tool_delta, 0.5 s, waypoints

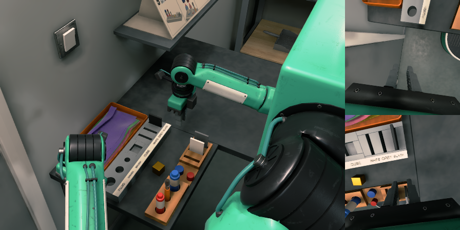R 45 848 863, 0 100 0, 47 0 88, 21. L -216 772 512, -23 96 13, 84 26 -47, 20. Base. Camera 947, 1 69 72, 100 -2 0

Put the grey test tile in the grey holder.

R421501519500499500500 L500499501 B500500500
